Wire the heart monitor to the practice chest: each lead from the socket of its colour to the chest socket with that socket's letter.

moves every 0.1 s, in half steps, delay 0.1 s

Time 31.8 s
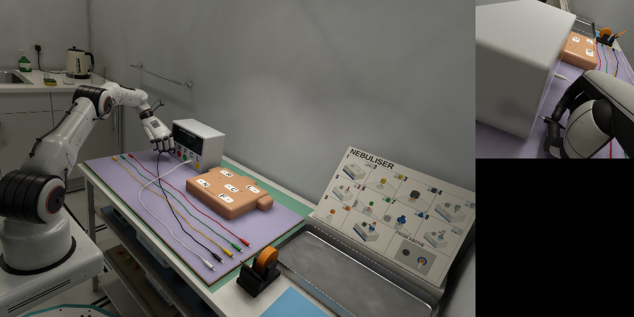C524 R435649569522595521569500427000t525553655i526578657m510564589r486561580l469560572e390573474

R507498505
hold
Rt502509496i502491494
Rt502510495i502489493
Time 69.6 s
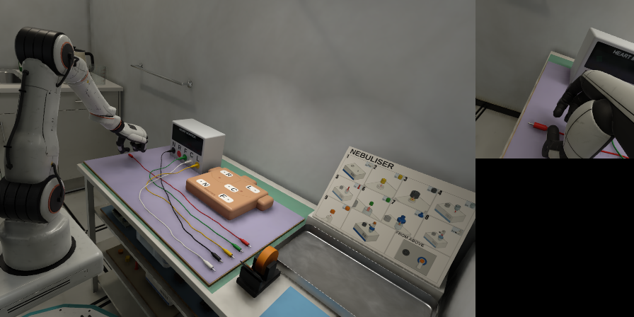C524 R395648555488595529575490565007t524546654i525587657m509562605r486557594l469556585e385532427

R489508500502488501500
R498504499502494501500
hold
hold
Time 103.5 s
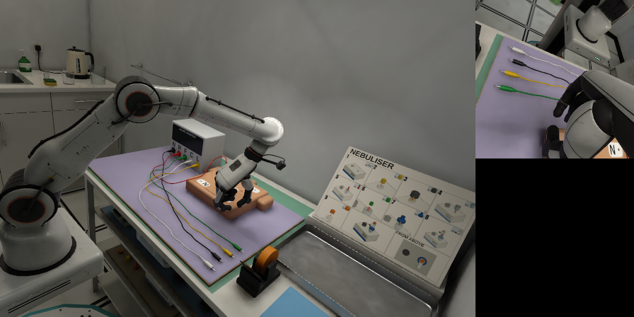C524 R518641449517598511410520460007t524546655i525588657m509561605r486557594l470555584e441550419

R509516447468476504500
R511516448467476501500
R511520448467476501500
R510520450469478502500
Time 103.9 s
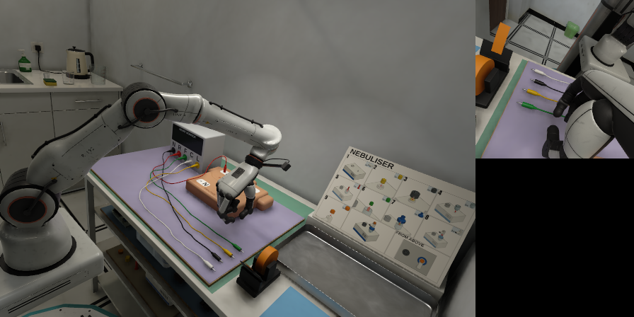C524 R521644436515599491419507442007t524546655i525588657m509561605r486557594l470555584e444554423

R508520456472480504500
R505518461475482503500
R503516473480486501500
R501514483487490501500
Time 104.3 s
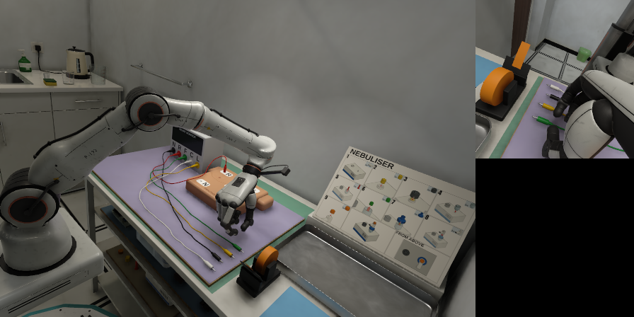C524 R523648426515596475428493431007t524546655i525588657m509561605r486557594l470555584e446556425

R499508493
hold
hold
R495508491
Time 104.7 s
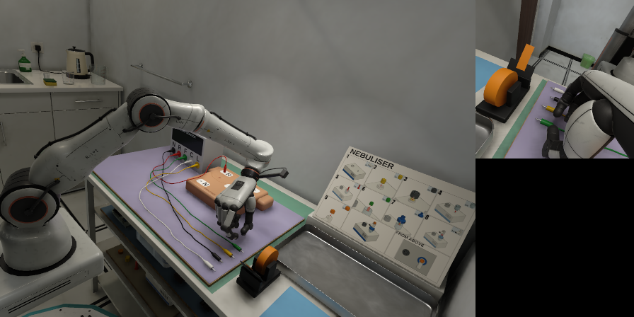C524 R523650424515595472431490429007t524546655i525588657m509561605r486557594l470555584e446557426

R490516483
R488520482
R491522485
R495522491
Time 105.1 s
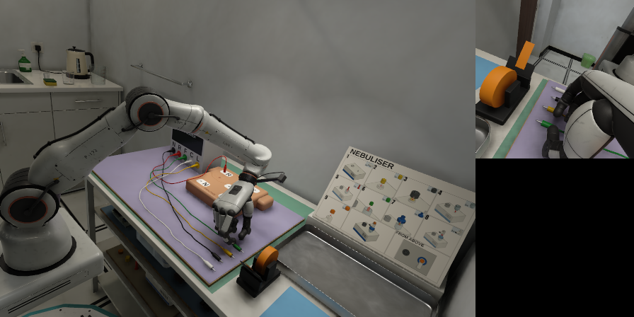C524 R522653421515595472431490429007t524546655i525588657m509561605r486557594l470555584e446556425

R499518497
R498514499
R498512499
R498510499
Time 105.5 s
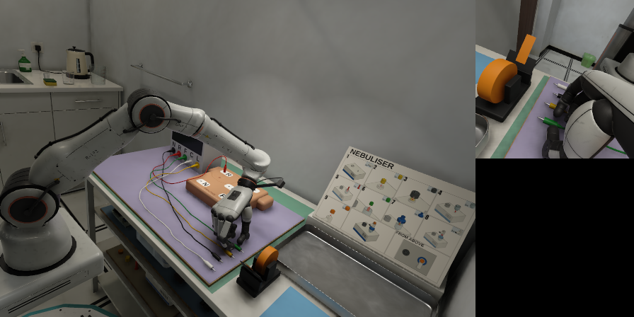C524 R522658421515595472431490429007t524546655i525588657m509561605r486557594l470555584e447558425

R498508499
hold
Rt500499501i499500500
Rt500498501
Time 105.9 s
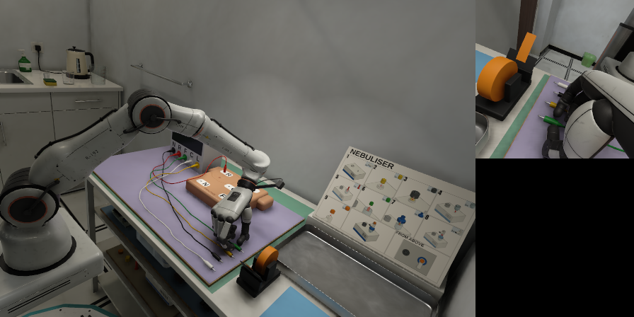C524 R522658421515595472431490429006t524547654i525587656m509561605r486557594l470555584e447558426

hold
hold
Rt500501501i500498500
Rt500504501i501496501
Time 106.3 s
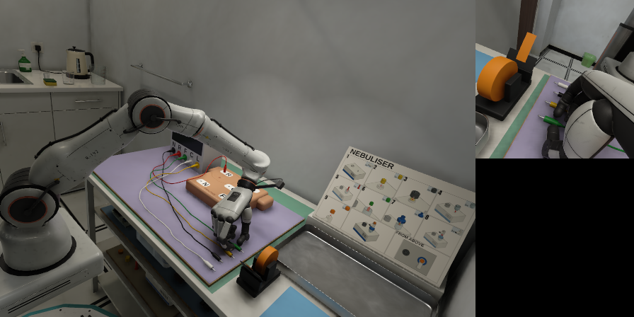C524 R522658421515595472431490429006t525547654i525587656m509561605r486557594l470555584e447558426

hold
Rt500504500i501495500
Rt499503500i500495500
R497506497500498500500t499503500i500495500
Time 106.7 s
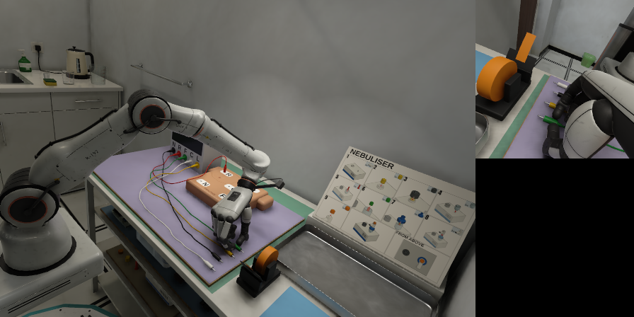C524 R521658421515595472430490429000t525550655i526582656m509561605r486557594l470555584e447558426

R499506497t500503500i500496500
Rt500499500i500501501
Rt500501499i500499499m500501499r500500499l500500499
Rt500502498i500497498m500500495r500500496l501500496
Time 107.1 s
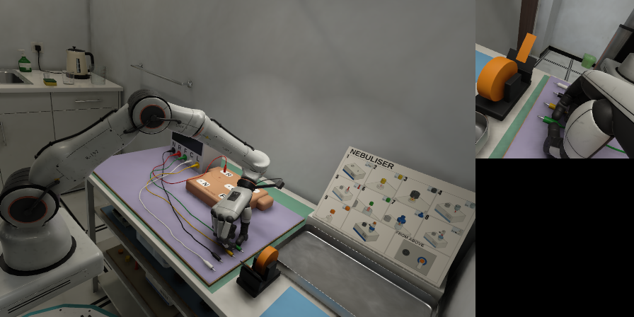C524 R521658421515595471431489428000t524552655i526580656m509561605r486557594l470555584e447558426

Ri500497499
Rt500503499m500500495r500500496l501501496
Rm500500495r500500496l501501496
Rr500500496
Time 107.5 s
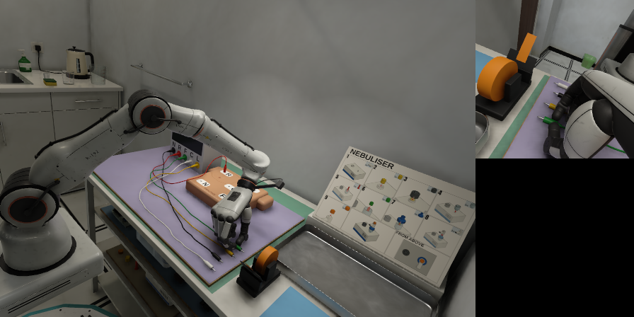C524 R521658421515595471431489428000t524552654i526578656m509562600r486557589l470556580e447558426

Rm500500496r500501496l500501497
Rm500500496r500501496l500501497
R499498497
R499490497m500501497r499501497l500501498
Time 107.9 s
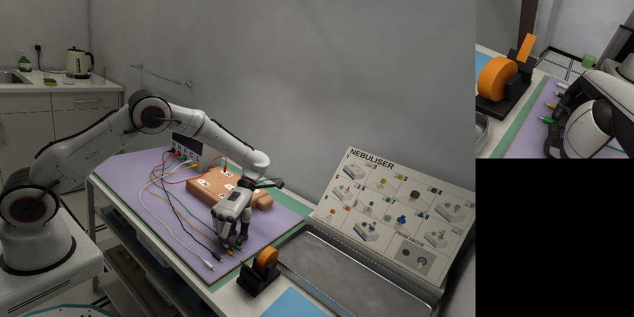C524 R521658421515595471431489428000t524552654i526579656m510562594r486557584l470557576e447558426

R499476497503502499500
R498466499505504498500r499502499l500501500
R498460499512510498500t500501499m500500502r500501501l501500502
R497462501519516497500t500501500m500500503r500501502
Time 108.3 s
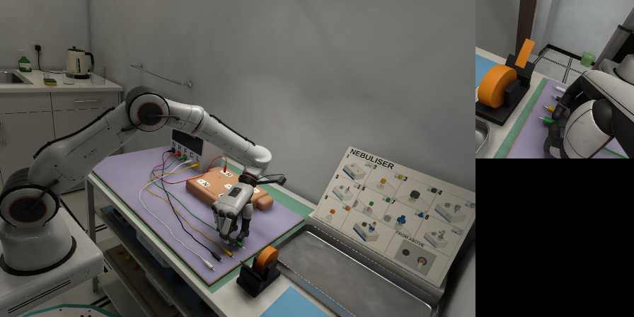C524 R521653421515595474429492430000t524552654i526579656m510563592r485559582l469558574e446556424

R499462502525520497500m500500503r500500502l501499502
R498462504528522496500m499500502r500500502
R497462507529522497500
R496462509529522497500
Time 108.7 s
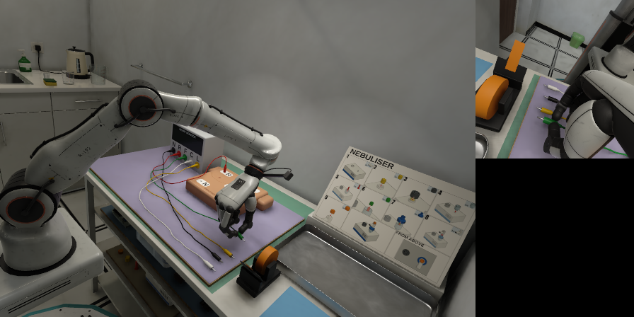C524 R521645423515598489419506441000t524552655i526579656m509563595r486559585l470557577e444552419

R497462512529522497500t501503499
R496464516529524497500i501497499r500500499
R493468517529524497500m500500499r500501498l500500499
R492470518529522497500i500496498m500500498r500501497l500501498
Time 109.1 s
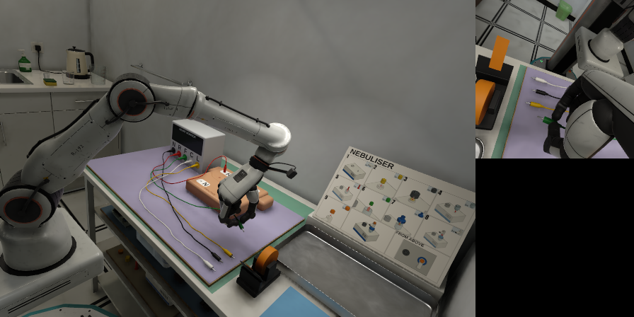C524 R521638427517598508411519459000t525552655i526579657m509562595r486559585l470557577e441547413

R493472521529522497500t500504499i500496498m500501497
R493472523532522496500r500501498
R492476525532522496500l501500499
R491478527529524497500
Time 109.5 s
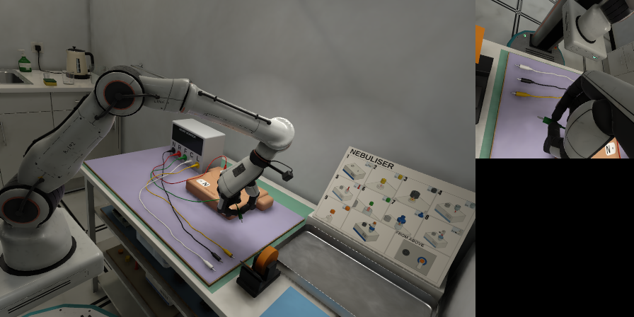C524 R520632433523594526406528480000t524552655i526579657m509563592r486560582l469558575e437543407

R490480528529524497500
R490482530530522495500
R490484530530522495500
R490486530531522498500
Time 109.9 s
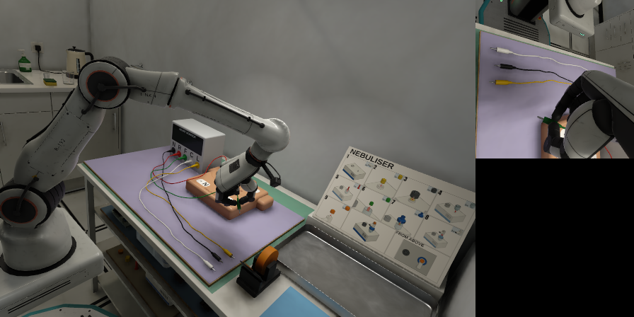C524 R519628441531586541406533504000t524552655i526579657m509563592r486560582l470558574e431539403

R490486530531522498500
R490488530530522495500
R487490531530522495500
R487492531530524495500
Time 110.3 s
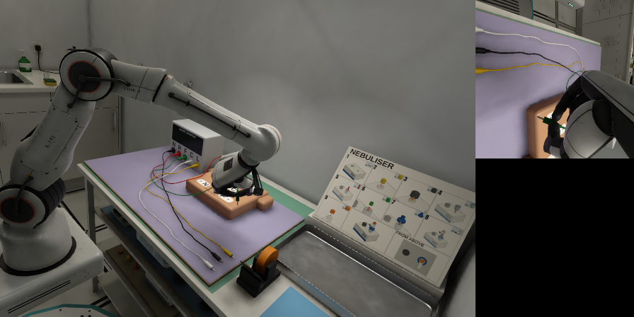C524 R518624448542575552409532527000t524552655i526579657m509563592r486560582l470558574e424535400

R489494532530524495500
R489494532530522495500
R489496532529522497500
R488496534530522495500
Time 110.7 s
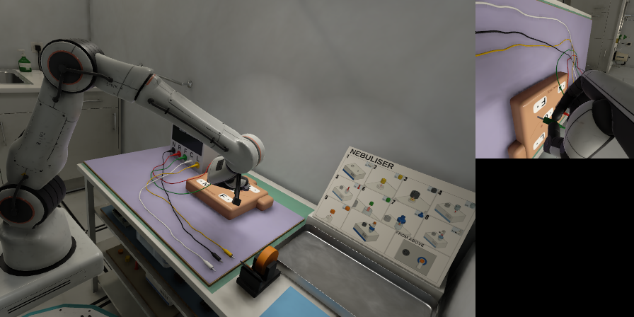C524 R517622456554561559417525550000t524552655i526579657m509563592r486560582l470558574e417532398

R486496533530522495500
R486496533530522495500
R488496534530522495500
R488498534529522497500
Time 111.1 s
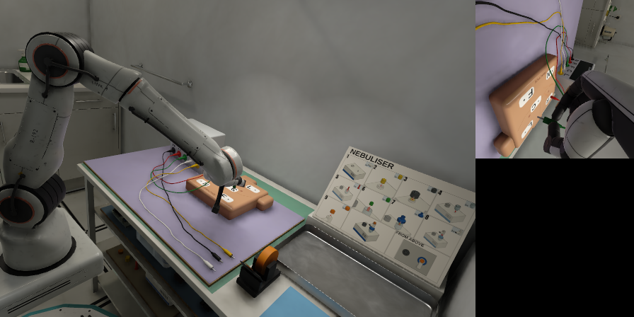C524 R516620464566546560428515568000t524552655i526579657m509563592r486560582l470558574e411530398

R488498530526520495500
R489498526523516497500
R490498520517512496500
R492500514512508498500t501503498
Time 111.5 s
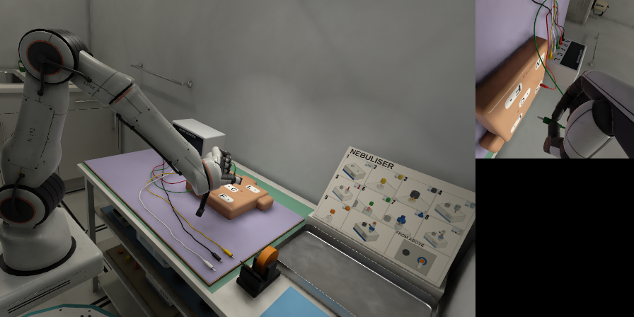C524 R515619470575534557439502579000t524552655i526579657m509563592r486560582l470558574e407529398

hold
Rt500502499i500497499m500499501r499500501l500500501
Rm500499502r499499502l500499502
Rm500499503
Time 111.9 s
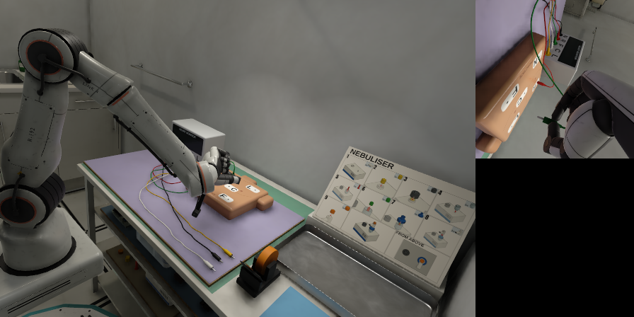C524 R514619471577531556441500581000t524552655i526578657m509563593r486560582l469558575e407529399

Rr500499502l501499502
R499500502i501496498m500500502r500500502
R497512501t501505498i501494497r500500501l501500500
R497526501502500501500t501507497i502492496m500501498r500501497l500501498
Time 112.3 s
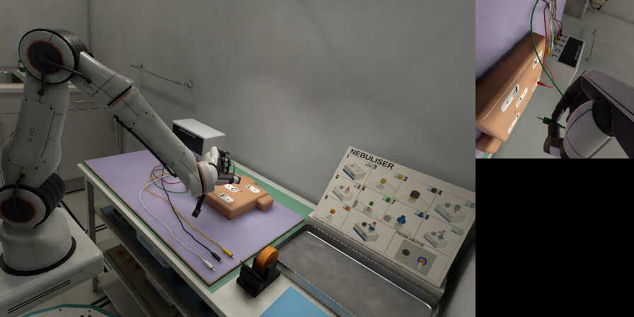C524 R514619471576531556441500580000t524552655i526578657m509562595r486559585l469557577e407529399

R498538499504502502500m500501496l500501497
R498546499504502502500t501508497r500501496
R498546499502500501500m500501497r500501497l500501498
R498538499502500501500m500501497l500501498
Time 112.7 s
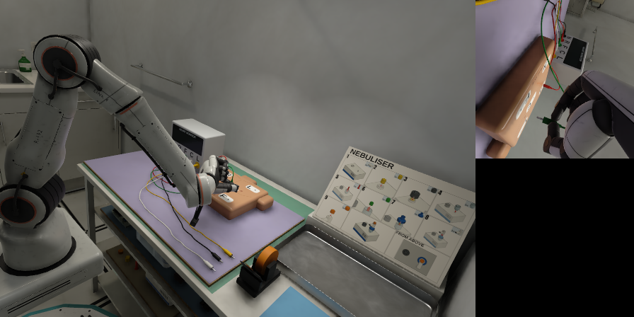C524 R514628471576531557441498581000t525552655i527578657m509563592r486560582l469558574e413530399

R498530499
R498524499
R498516499
R497512501
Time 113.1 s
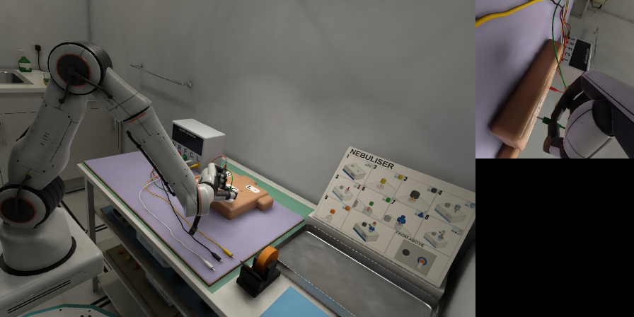C524 R514635471576531557441497581000t525552655i527578657m509564589r486560580l468559573e419532400

R501506503
R501504503
hold
R497502497
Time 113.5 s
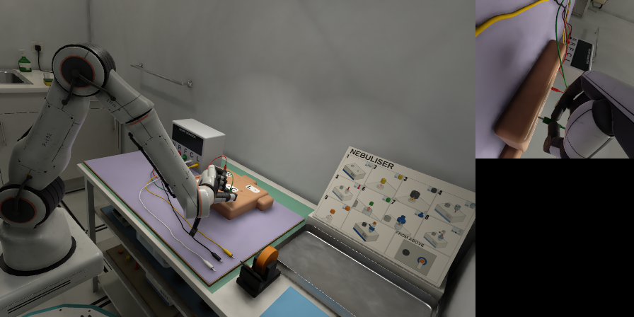C524 R514636472576531557441497581000t524552655i527578657m509564589r486560580l468559573e421533400

R496504494t501509496i501491495r500501499
R496504494t501510495i501490494
R498504499t502512494i502488493
R501504503t503514494i503487492
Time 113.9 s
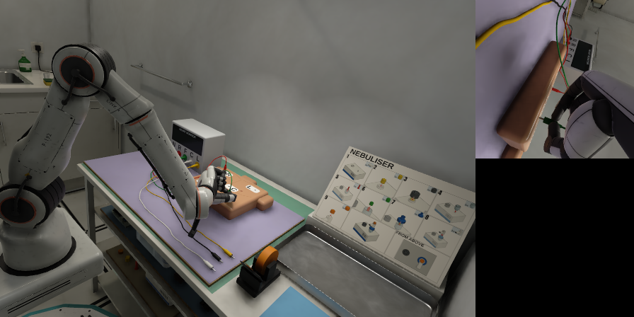C524 R514637471576531557441497581000t524552655i526578657m509564589r486561579l468559572e421533400

R501504503t502515493i503485491
R499504502t503516492i503484490
hold
hold
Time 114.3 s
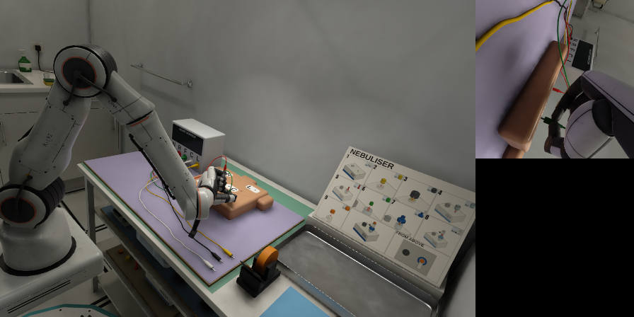C524 R514637471576531557441497581000t523553655i526578657m509564589r486561579l468559572e421534400

Rt504522488i505478485
Rt505524487i506477484
R497502501t505524486i505476483
R497506501
R499510502
R500510500
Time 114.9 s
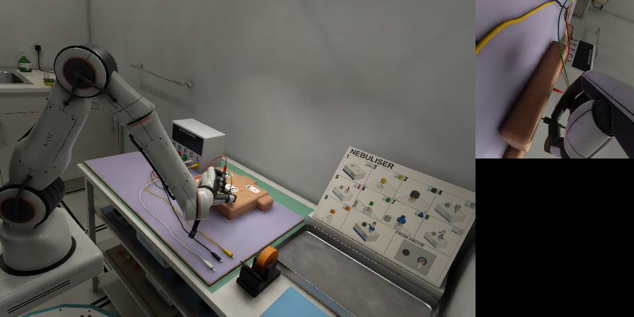C524 R514638471576531557441497581000t524553655i527578657m509564589r486561579l468559572e422534400

R498512499
R496514500
R497516501
R497518501
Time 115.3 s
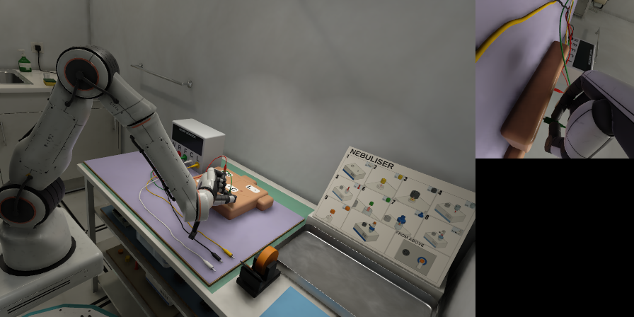C524 R514639471577530557441497581000t523554654i527578657m509564589r486561579l468559572e423534401

R497516501
R497516501
Ri505477484
hold
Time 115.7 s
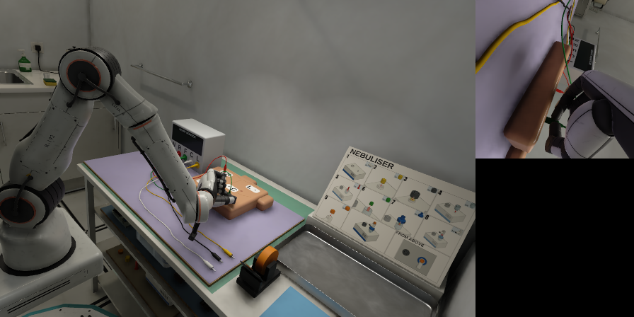C524 R514640471577530557441497581000t522554654i526578657m509564589r486561579l469559572e424535401

R497514501
hold
Rt505518491i504482489
R497510501t501506497i501493497
R497508501t500499500i500501500
R497504501
R499498502t501498500i500503500
Rt501498500i500503500
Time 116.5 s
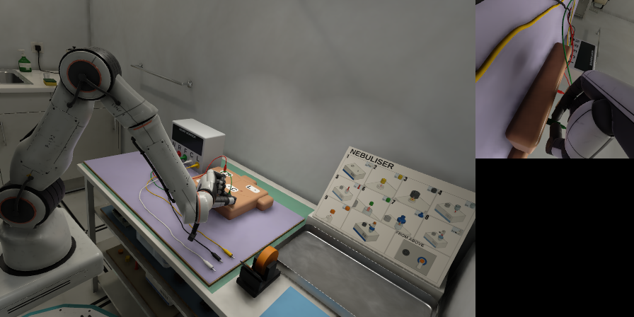C524 R514641471576531557441497581000t521552654i526579657m509564589r486561579l469559572e424535401

Rt501494500i499507500m500499503r500499502l500499502
Rt502492500m500499508
Rt502494500m500497511r500497508l501498507
Rt502499500m500499510r500498506l501499505
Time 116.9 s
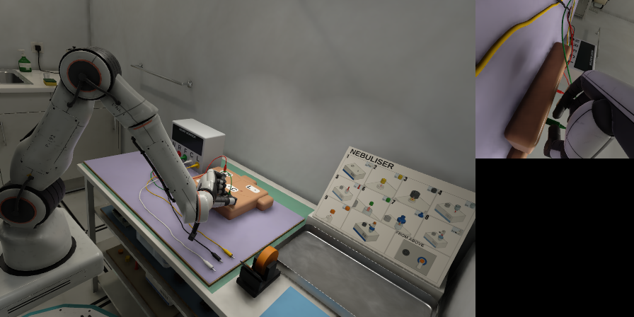C524 R514640472576531557441497581006t523547654i525585657m509563592r486560581l468558574e424535401

R497498497m500500507l502497505
R490494492t500502500i500500499m500500503r500500503l501498504
R482488486m500500503r500500503l501499505
R478478485r500500503
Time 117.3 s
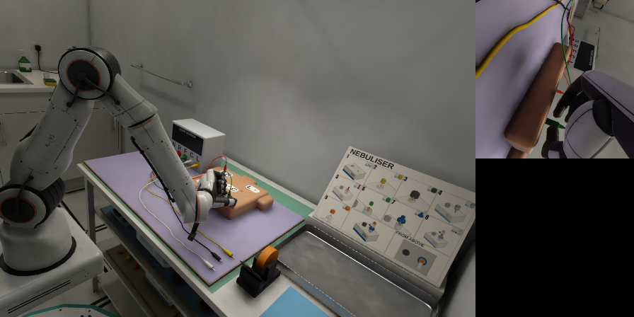C524 R513640471576531557441497581008t524545654i525587657m509561603r486558588l470555580e423534401

R478466485m500501502r500500503
R485454489r500500503l500500501
R492450494
R497458497r500499502
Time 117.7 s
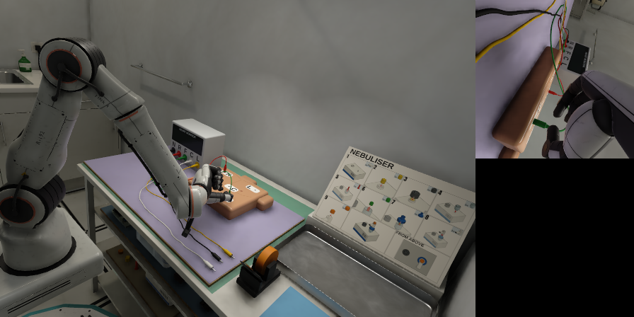C524 R509633468576531557441497581007t524546654i525587656m509562605r486558592l470555584e414531399

R498472499
R500486500
R500494500
hold
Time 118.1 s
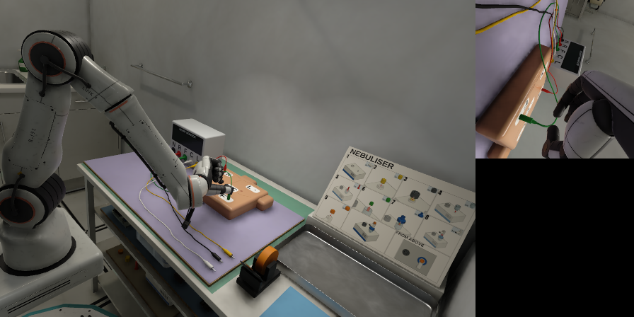C524 R509626468576531557441497581007t524546654i525587656m509562605r486557594l469555584e409529398

hold
R501488492500498500500
R503480482497496501500
R504486474488490502500
R505498472480484502500
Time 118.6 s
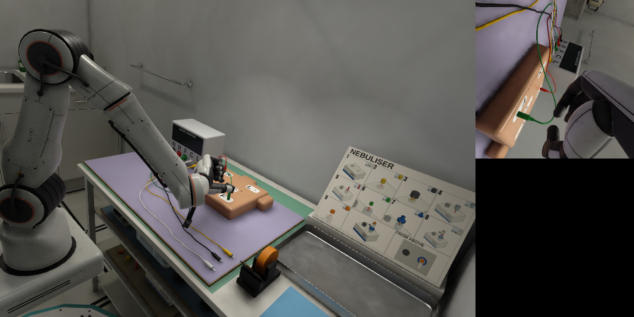C524 R509624466575531558440498580007t524546654i525587656m509562605r486557594l469555584e407529397

R508504471475480503500
R509508473473478502500
R509508473471476503500
R506510474470476505500
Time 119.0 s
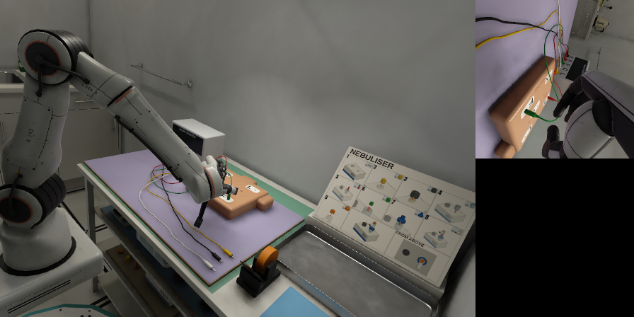C524 R510625460566543561429510570007t524546654i525587656m509562605r486557594l469555584e409529396

R506510474468476504500
R506510474469478502500
R505510476471478503500
R505512476470476505500
